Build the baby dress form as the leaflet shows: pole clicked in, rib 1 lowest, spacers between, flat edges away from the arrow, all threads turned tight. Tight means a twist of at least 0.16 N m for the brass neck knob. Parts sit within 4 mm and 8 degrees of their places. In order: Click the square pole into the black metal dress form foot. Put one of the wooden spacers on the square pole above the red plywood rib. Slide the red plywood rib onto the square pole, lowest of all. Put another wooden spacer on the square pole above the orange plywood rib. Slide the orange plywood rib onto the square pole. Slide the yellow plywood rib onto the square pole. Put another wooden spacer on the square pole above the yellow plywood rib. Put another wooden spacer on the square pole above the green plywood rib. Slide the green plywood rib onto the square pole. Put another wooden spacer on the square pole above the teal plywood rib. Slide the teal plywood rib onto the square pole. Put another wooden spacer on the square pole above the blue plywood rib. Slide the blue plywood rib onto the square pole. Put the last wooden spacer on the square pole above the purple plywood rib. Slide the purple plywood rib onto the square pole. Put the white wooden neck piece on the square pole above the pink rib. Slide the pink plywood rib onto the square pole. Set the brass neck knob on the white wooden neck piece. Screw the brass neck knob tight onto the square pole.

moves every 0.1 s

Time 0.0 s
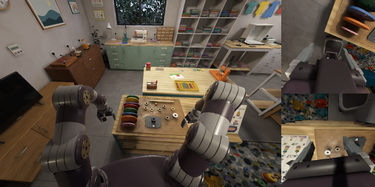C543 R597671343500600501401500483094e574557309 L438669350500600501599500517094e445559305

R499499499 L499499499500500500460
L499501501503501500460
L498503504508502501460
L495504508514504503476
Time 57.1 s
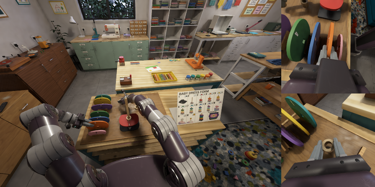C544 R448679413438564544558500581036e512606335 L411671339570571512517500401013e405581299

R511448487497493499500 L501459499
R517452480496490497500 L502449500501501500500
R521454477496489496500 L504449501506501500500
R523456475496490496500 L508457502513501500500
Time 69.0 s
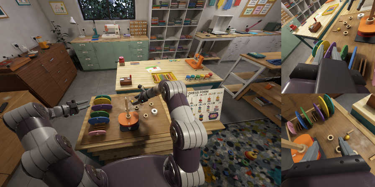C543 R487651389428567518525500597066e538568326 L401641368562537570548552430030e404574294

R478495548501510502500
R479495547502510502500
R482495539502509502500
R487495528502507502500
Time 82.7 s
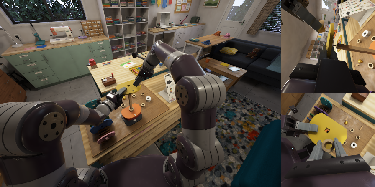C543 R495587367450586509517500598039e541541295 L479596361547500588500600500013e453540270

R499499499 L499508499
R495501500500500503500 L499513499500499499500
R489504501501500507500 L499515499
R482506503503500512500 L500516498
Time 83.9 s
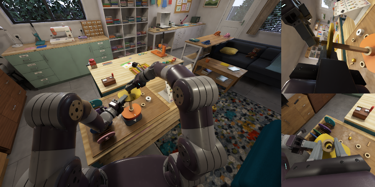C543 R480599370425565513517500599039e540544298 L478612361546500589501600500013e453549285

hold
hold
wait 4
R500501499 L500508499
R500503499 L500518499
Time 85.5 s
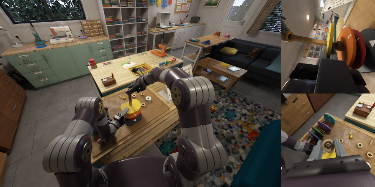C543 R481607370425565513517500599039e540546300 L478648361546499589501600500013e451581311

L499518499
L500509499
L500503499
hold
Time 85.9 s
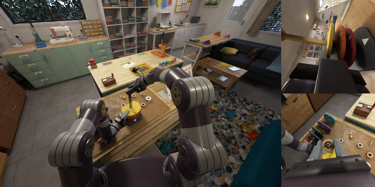C543 R481607370425565513517500599039e539546300 L478654361546500589501600500013e451586313

hold
R500500499
hold
hold
hold
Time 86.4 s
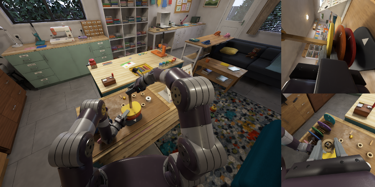C543 R481607370425565513517500599039e540546300 L478654361546500589501600500013e451586313

R500511499 L499499499501500500510
R500525499 L499499498501500500507
R500541499 L496500491
R500551499 L491499483
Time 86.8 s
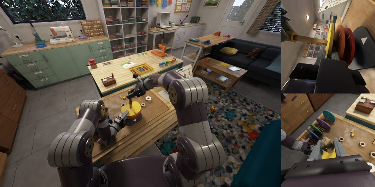C543 R480620370425565512516500599039e539549303 L477654359546500589500600500020e450586313

R500556498 L484498475498500499500
R500557498 L479498470496500497510
R501552498 L474497474491500491500
R501544499 L471495481486501487500e460485487
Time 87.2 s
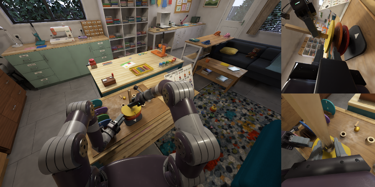C543 R480640370425565512516501599039e537558312 L469653349546503589506600494030e440585309

R501529499 L468493487482501484500
R500515499 L465493489481501483500
L462493491481501482500
R500500499500500500516 L459493493481501483500
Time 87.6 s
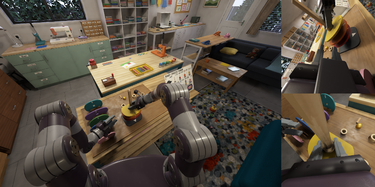C543 R480650370425565513517500599039e536563316 L453651344550515586533588466030e423576299

L458494496481502484500
R502498500 L458494497481502485500
R508493498 L458495498480502485500
R515487497 L458496498479503486500
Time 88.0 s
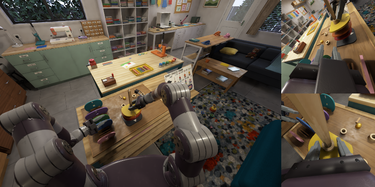C543 R483648369425565512517500599055e537562315 L436649342557525578549566443030e412568289

R525481498500502500500 L458498497478503487500
R533480504499504500511 L458499497478502488500
R536487518498507500500 L459503498477501488500
R534496533497511499500 L461507499477501489500
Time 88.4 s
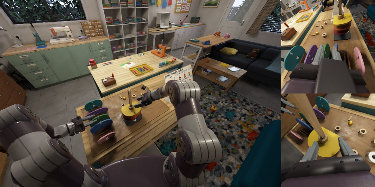C543 R495642375426565517524502597066e543558313 L419650341565536567557535426030e405566286

R528504545497514499500 L465513500477501490500
R521508551499516500500 L470516500477501490500
R515513553500516500500 L478515500481501492500
R512516553500517499500 L486512500486500495500
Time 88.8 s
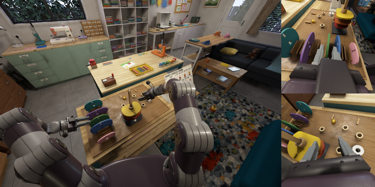C543 R503646396431566530544505590066e546565322 L407656340572544554558505419030e399573287

R511521552500517499500 L494506500492500498500
R510524551501517499500 L498502499
R509527550502518499500
R507529550502518499500 L501499499
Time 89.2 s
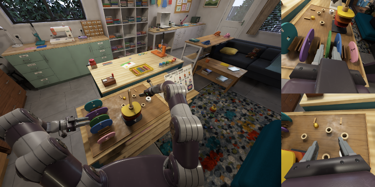C543 R506657417441567545564504577066e544577332 L406657340572546552558500418030e397575288

R507530548503518499500
R507530546504518500500
R507524537505516500500
R506517527504512500500
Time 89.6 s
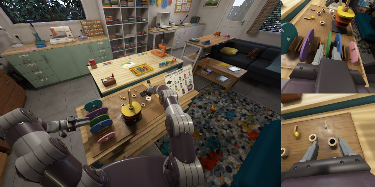C544 R508668433452566558578502563066e541593340 L406657340572546552558500419030e398575288

R503507514503507500500
R501502505
hold
hold
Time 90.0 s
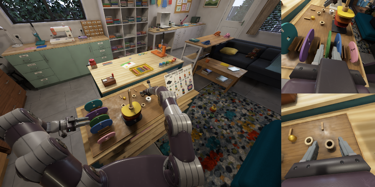C543 R508670437456564563582500558066e540597342 L406657340572546552558500419030e398575288

hold
hold
hold
R498507502 L504504501
R496516506 L507510502
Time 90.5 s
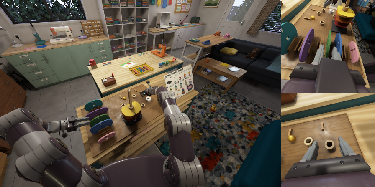C543 R507672438456564563582500558066e540598342 L407659341572546552558500418030e398576288

R495524508 L511517505
R496525508 L514521506
R497521505 L514521506
R499514502 L512518505
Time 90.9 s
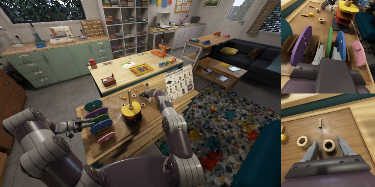C544 R505681440456564562582500558066e538609344 L412667343573545551558500418030e398581292

R501506500 L507512503
R501501499500500500460 L505508502500500500500
R501499499500500500460
R501499499500500500460
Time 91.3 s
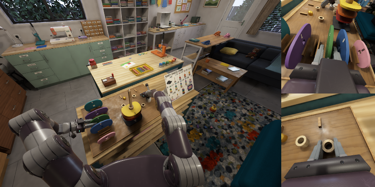C543 R505682441456564562582500558037e538611345 L413671345573545551558500418030e397584294

R501500499500500500490 L501499499
R501500499500500500490 L501499499500500500470
R501500499500500500490
hold
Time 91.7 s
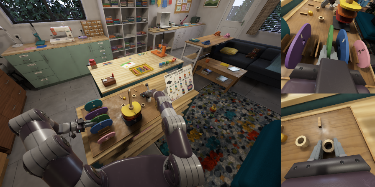C543 R505682441456564562582500558036e538611345 L413671345573545551558500418013e397584294

hold
R501498499
R501489499
R501477498 L501497499
R500462496500499500500 L501487499
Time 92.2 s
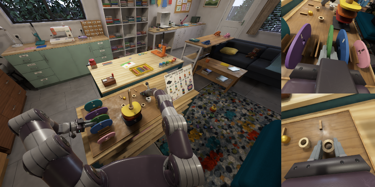C544 R505677441456564562582500558036e538607344 L414670344573545551558500418013e398584294

R499452492499497499500 L501474499
R497449483498493498500 L501459499501500500500
R496452474496489497500 L501449499502500500500
R495454467495487497500 L505448500506501503500
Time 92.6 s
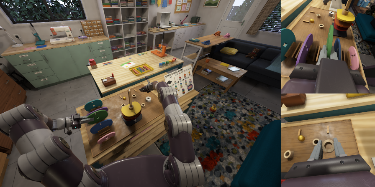C543 R504657433451567556575499566036e539588341 L414653344572545553558502419013e402572290

R495456464495487497500 L510455501512501506500
R494458463496487496500 L514463501518502509500
R494459462496487496500 L517467501522502511500
R494459461495487496500 L521469501523501513500
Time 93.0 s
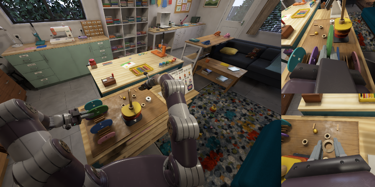C543 R502642420447572545564499577036e540570332 L419639345567542561555527421013e411559285

R494459461495487496500 L523470501523501513500
R494458461496487496500 L524469501523501513500
R494459461496488496500 L524468500524501513500
R494460462497488497500 L524468499523501513500
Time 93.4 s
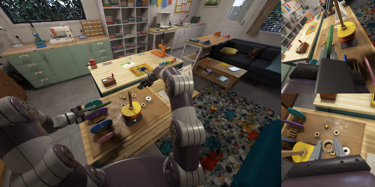C543 R499623403445577531548500588036e540557321 L429625347559531574543566438013e422551279

R495460461497488496500 L525468500523501514500
R495461461497489496500 L525469499523501514500
R495460461497489496500 L526469498524500514500
R495461460497489496500 L526468497523500514500
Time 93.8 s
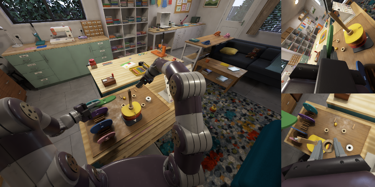C543 R498607387445581520534500594036e541548310 L440613347554518583526589464013e432545273

R495461460497489495500 L526467496522499514500
R495461460498489495500 L526467494522498515500
R495462462498490495500 L526469492521497514500
R496469468499492496500 L522474492517497512500
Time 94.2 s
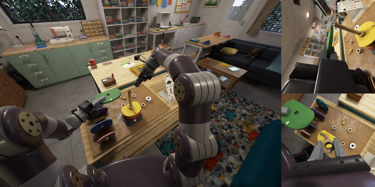C543 R496592372449585511521500598036e540541299 L450600345548504588506600493013e444541265

R498478477499494497500 L516481493512498508500
R499488488 L509489496506499504500
R500495496499499499500
R500499499
